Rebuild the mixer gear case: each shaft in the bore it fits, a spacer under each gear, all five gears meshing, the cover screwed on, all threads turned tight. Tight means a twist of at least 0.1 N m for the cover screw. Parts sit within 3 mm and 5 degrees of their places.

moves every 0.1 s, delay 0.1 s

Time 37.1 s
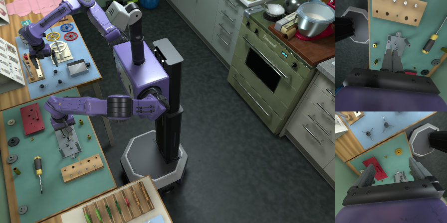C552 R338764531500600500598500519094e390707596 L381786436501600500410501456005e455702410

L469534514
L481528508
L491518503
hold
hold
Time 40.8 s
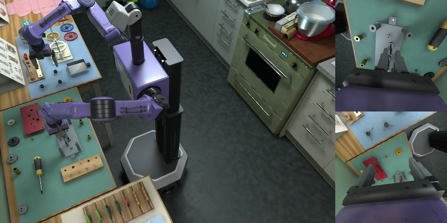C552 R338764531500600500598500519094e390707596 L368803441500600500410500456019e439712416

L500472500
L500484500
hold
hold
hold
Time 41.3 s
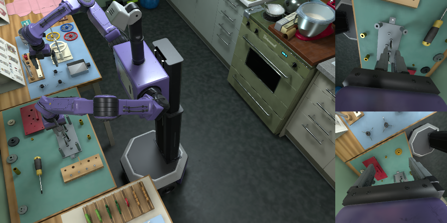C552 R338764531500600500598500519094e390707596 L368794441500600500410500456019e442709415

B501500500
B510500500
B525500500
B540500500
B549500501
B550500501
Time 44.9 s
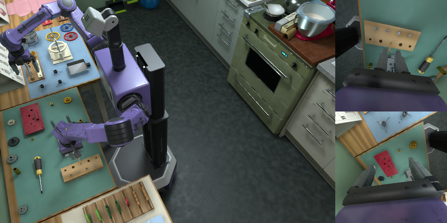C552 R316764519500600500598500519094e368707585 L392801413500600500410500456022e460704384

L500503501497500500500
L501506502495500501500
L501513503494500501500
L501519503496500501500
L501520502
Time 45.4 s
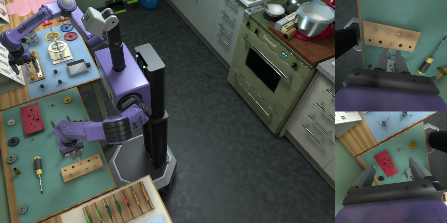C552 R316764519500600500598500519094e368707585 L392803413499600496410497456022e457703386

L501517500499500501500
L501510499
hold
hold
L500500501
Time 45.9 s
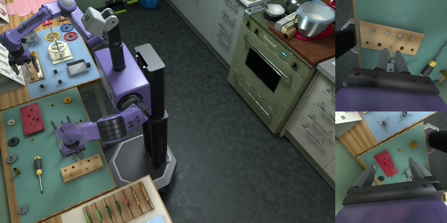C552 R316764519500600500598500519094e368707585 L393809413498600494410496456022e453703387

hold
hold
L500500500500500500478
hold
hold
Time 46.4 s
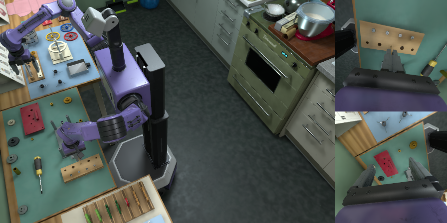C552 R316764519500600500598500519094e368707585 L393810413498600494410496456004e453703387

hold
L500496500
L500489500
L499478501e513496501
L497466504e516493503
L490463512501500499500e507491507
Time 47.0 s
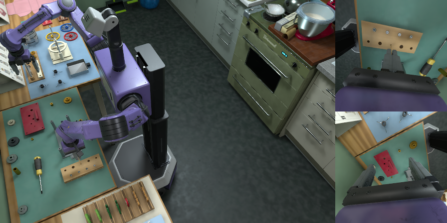C552 R316764519500600500598500519094e368707585 L392805413498600494410495456003e455702387

L480470524502500499500e489490513
L471482536503500498500e469491518
L464492545504500499500e457494522
L464499547504500499500e454498522
L467505544504500500500
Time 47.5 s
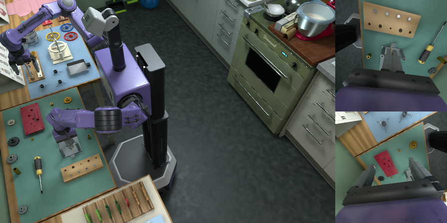C552 R316764519500600500598500519094e368707585 L383795426500600496410498456003e449698393

L475509533
L484511521
L492510510
L498507503501501500500
hold
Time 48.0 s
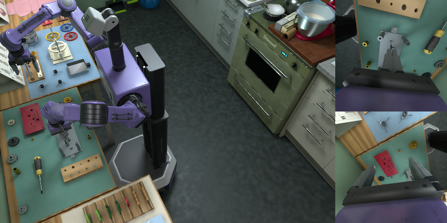C552 R316764519500600500598500519094e368707585 L374799437500600499410500455003e435699400

hold
L500500500
hold
L500501500
L500506500
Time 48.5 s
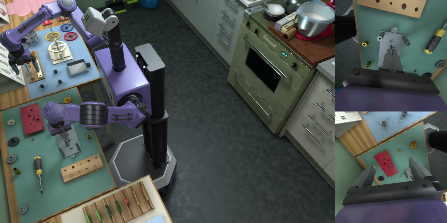C552 R316764519500600500598500519094e368707585 L374799437500600500410500456003e435700400

L500513500
L500517500
L500517500
L500514500
L501510500
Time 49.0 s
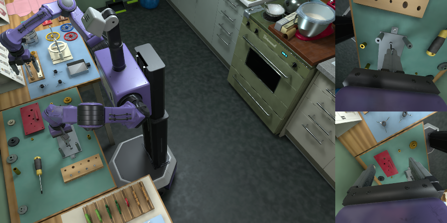C552 R316764519500600500598500519094e368707585 L374805437501600500410500456003e432701400

hold
L500502500
L500501500
hold
hold
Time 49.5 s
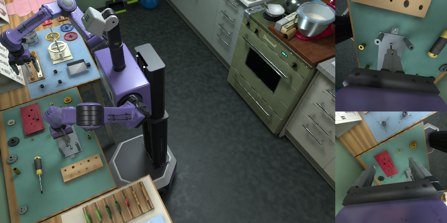C552 R316764519500600500598500519094e368707585 L374807437500600500410500456003e431702400

L500502500
L500504500
L500506500
L500506500
hold
hold
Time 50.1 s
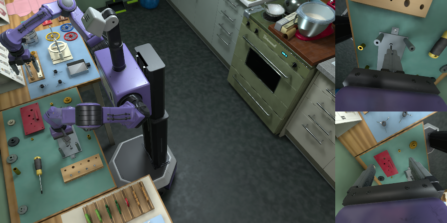C552 R316764519500600500598500519094e368707585 L374808437500600500410500456003e430702400

hold
hold
L501500500500500500514
hold
hold
L500500500
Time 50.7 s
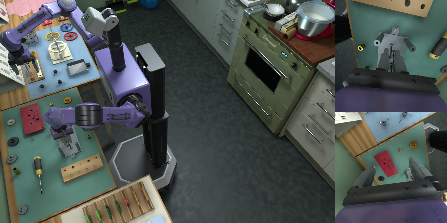C552 R316764519500600500598500519094e368707585 L375809437500600500410500456017e430702400

hold
hold
hold
L500492500
L501482500500500500517
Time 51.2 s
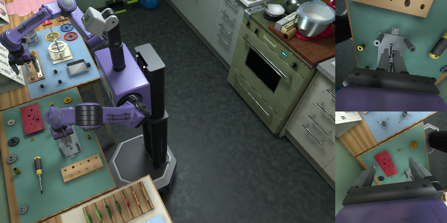C552 R316764519500600500598500519094e368707585 L374809437500600500410500456017e430702401

L505470504e518490497
L512466510
L524477520
L535494529
L541516535
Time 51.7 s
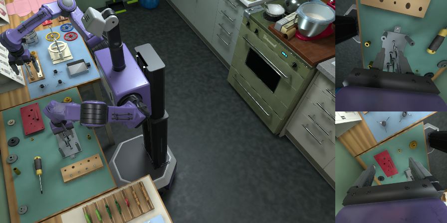C552 R316764519500600500598500519094e368707585 L378799439500600500410500456034e436698400

L541530534
L535541529e479498523
L527544522e473503523
L517538514
L509528507
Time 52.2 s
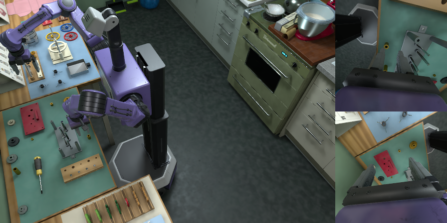C552 R316764520500600500598500519094e368707585 L393810452500600499410500456034e432695410

L503515502
hold
hold
L500500500
hold
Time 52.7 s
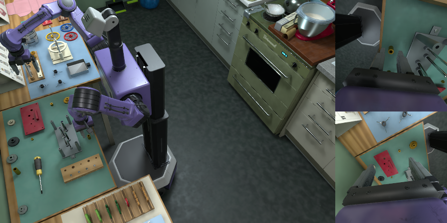C552 R316764519500600500598500519094e368707585 L395817454501600500410500456034e427697413

hold
L500503500
L500506500
L500513500
L500516500
L500516500
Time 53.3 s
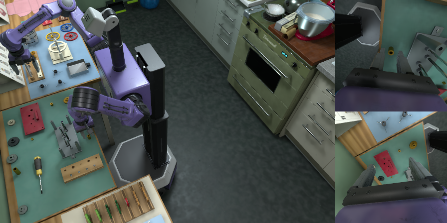C552 R316764519500600500598500519094e368707585 L395820454500600500410500456034e426697414

L500513500
hold
hold
L501501500
hold
hold
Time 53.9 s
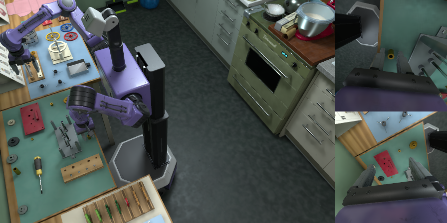C552 R316764519500600500598500519094e368707585 L395824454500600500410500456034e422699417

hold
L500500500500500500466
hold
hold
hold
L500497500
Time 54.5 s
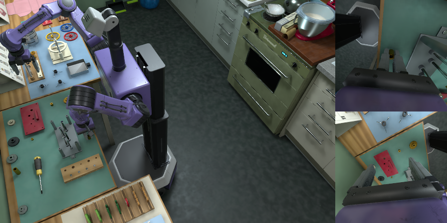C552 R316764519500600500598500519094e368707585 L395824454500600500410500456015e422699417

L500493500
L499485499
L496475499
L489465498
L479458497e522495477
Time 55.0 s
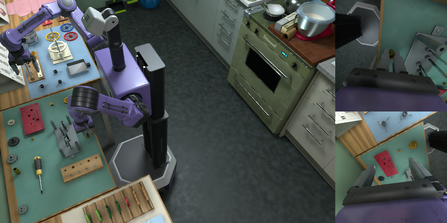C552 R316764519500600500598500519094e368707585 L395819454500600500410500456015e425697415

L470454496e519498478
L463453495e513501483
L457457494
L452464493
L454475493
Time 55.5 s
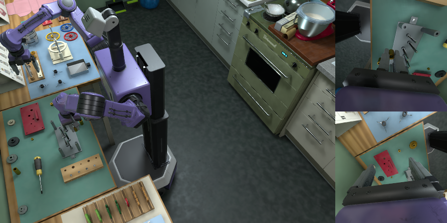C552 R316764519500600500598500519094e368707585 L381800452500600500410500456015e432696407

L462485494
L475492496
L487497498
hold
hold
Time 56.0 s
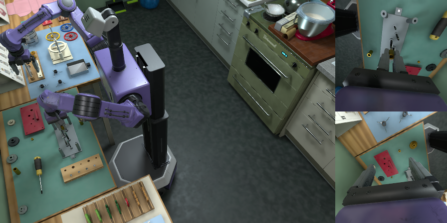C552 R316764519500600500598500519094e368707585 L368795450501600500410501456015e428699408

hold
hold
L501506499
L501512499
L502516499
L501516499
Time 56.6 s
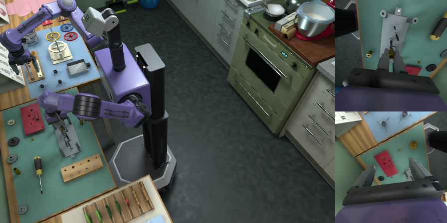C552 R316764519500600500598500519094e368707585 L368796450501600500410500456015e427699408

L501513499
L500509499
L500505500
hold
hold
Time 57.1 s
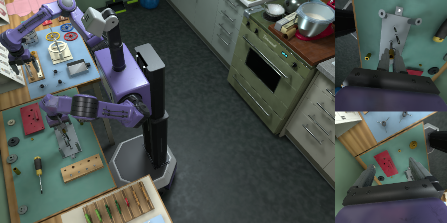C552 R316764519500600500598500519094e368707585 L369802450501600500410500456015e425701409

hold
L500507500
L501516500e493507498
L501526499
L500533500
L500535500
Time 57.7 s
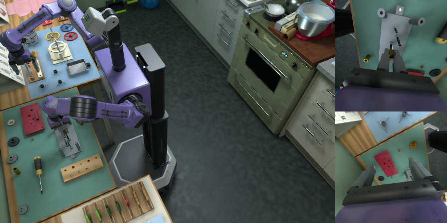C552 R316764519500600500598500519094e368707585 L369806450501600500410500456015e423703409

L500534500
L501526500
L501517500
L500508500
hold
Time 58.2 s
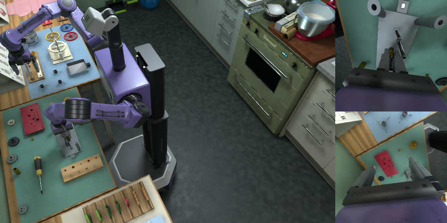C552 R316764519500600500598500519094e368707585 L369819450501600500410501456015e417707411

hold
hold
L500500500500500500510
hold
hold
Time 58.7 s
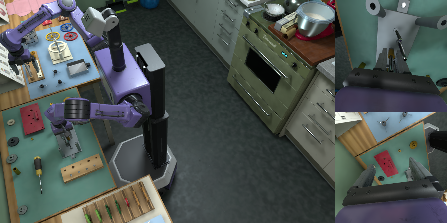C552 R316764519500600500598500519094e368707585 L369819450500600500410500456025e417708411

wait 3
L500491500
L500480500
L500461500e519485492
L500448499500499500513e525481490
L494446494501497500500
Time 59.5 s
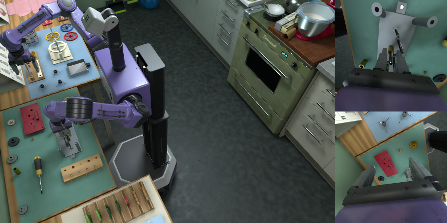C552 R316764519500600500598500519094e368707585 L369812450500600500410500456025e419705410

L485454486501494500500
L471473474501489501500
L459491464502485501500
L452505457502482501500
L448510454502481501500e480525492
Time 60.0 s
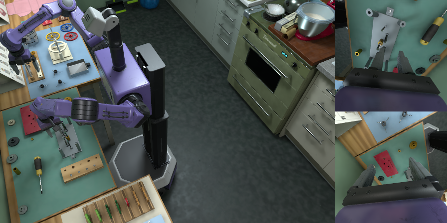C552 R316764520500600500598500519094e368707585 L359798441499600502417500445038e425702406

L448512453502480502500
L448513452501480503500
L448513453501480503500
L447513453501480503500
L447513453501480503500
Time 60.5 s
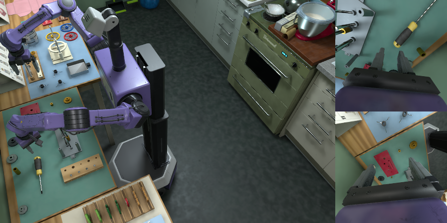C552 R316764519500600500598500519094e368707585 L337803422496600504436501424038e416713404

L448514453501481503500
L453516457501483503500
L460519465501485503500
L473520477500490503500
L485518488499494502500
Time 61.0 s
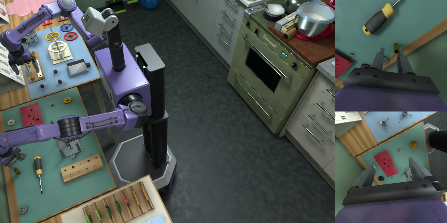C552 R316764519500600500598500519094e368707585 L318809404493600505457501410038e404733408

L494512495
hold
hold
hold
hold
L500503500
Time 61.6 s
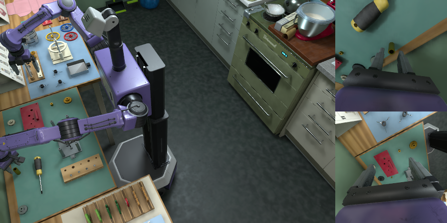C552 R316764519500600500598500519094e368707585 L315813402491600504460500408038e401740410

L500506500
L500512500
L499516500
L499517500
L499513499
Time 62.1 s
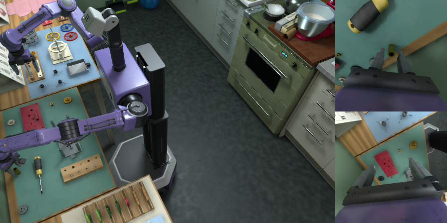C552 R316764519500600500598500519094e368707585 L315818402491600504460500408038e401743411

L499508500
L500503500
hold
hold
hold
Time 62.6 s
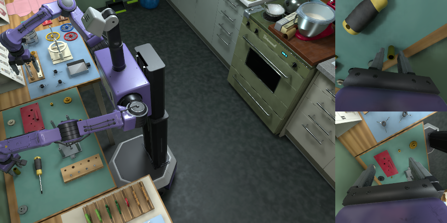C552 R316764519500600500598500519094e368707585 L315820402491600504460500408038e400744411

hold
L500500500500500500462
hold
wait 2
L500497500
L500492500
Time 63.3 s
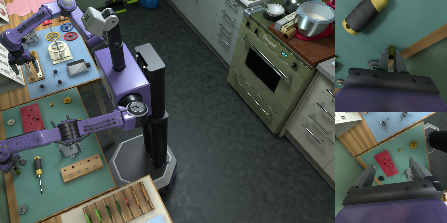C552 R316764519500600500598500519094e368707585 L315820402491600504460500408019e400744411

L503483503500501500500
L508475510500503500500
L516471522500506500500e515459488
L526471537501510500500e521451486
L534474549501513500500
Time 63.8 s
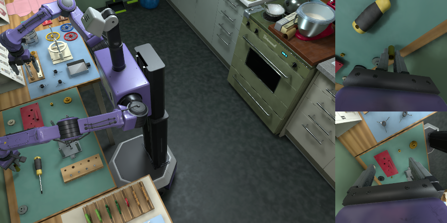C552 R316764519500600500598500519094e368707585 L317812406491600504456499410019e404732408

L540476555501515500500
L542477558500516499500
L542478558500516499500
L542478558500516499500
L541478558501516499500e519470506
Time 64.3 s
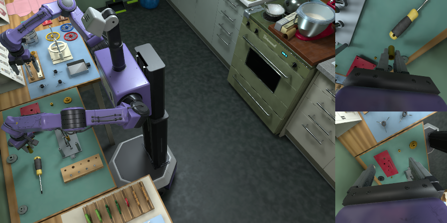C552 R316764519500600500598500519094e368707585 L332803426491599506440499420019e412716407

L541478558501516499500e518474508
L541478558500516499500e516477509
L541480558500516499500
L541482559500516499500
L537487553500514499500
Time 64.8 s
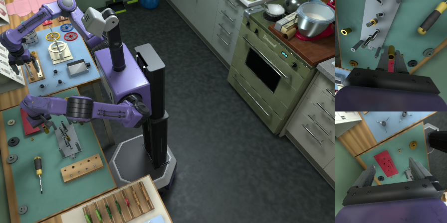C552 R316764519500600500598500519094e368707585 L349794450493599507423499436019e420704411

L530491542500511499500
L520495527501507499500
L510498514
hold
hold
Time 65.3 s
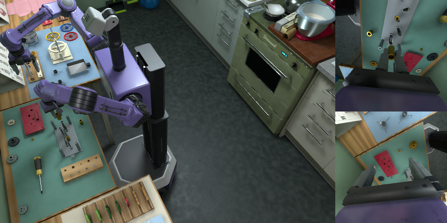C552 R316764520500600500598500519094e368707585 L360790467495600508415500448019e423699416

hold
hold
L502506498
L503512496
L503516496
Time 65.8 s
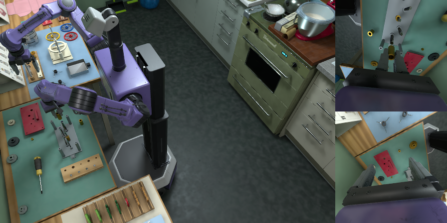C552 R316764519500600500598500519094e368707585 L361791467495599509415501448019e423699416

L502516497
L501513498
L501510499
hold
hold
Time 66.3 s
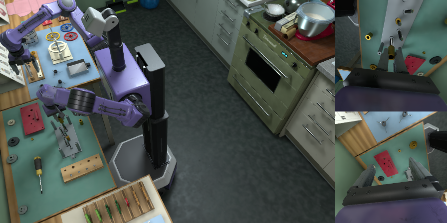C552 R316764519500600500598500519094e368707585 L361797466495600509415501448019e421700416

hold
hold
L500507500
L500515500
L500526500
L500532500e486512503
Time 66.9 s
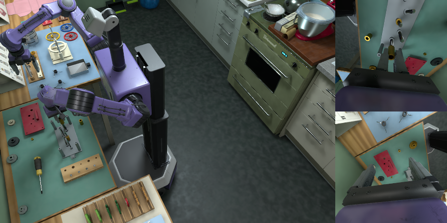C552 R316764519500600500598500519094e368707585 L361800466495600509415501448019e420701416

L500536500e484514504
L501534501e485514504
L501526500
L501517500
L500508500
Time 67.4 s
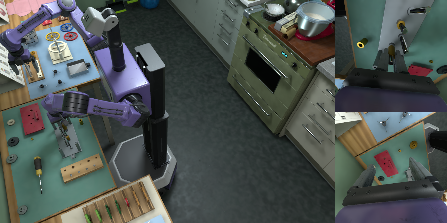C552 R316764519500600500598500519094e368707585 L361813466495600509415501448019e414706418

hold
hold
hold
L500500500500500500510
hold
hold
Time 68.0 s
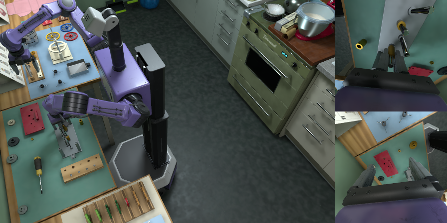C552 R316764519500600500598500519094e368707585 L361815466495599509415501448029e413707418

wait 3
R500505493500499500460 L500492500
R501513483500498500460 L500482500
R501524468500497500460 L500465499
R502534456500495500472 L502453495
R502540447500494500500 L506453485499501500500
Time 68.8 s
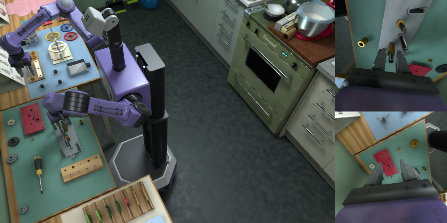C552 R316768515500600500598500521049e366706582 L361810466495600509415500448029e416705418

R502543443499494500500 L511463471
R502544442499494500500e475510453 L516478456499502499500e531492467
R502545442499494501500e476514451 L521490444499502498500e533498461
R502545442499493501500e478518449 L523497437498502498500e535502459
R502545442499493501500e481520447 L525500435e537503461
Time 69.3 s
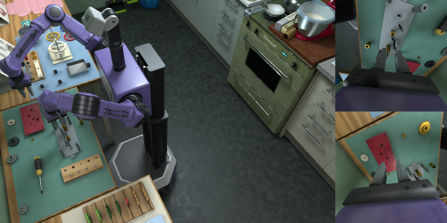C552 R316785493501600501596499529030e355708563 L366796454495600508414500449029e428699407

R502544442499493500500e483523446 L525499435498502499500e539505463
R503544442499494500500e486527445 L525499435497502498500e540507466
R502545442499494500500 L525499435497502498500
R502545443499494501500 L525500434497502498500
R501545449499494501500 L525500434
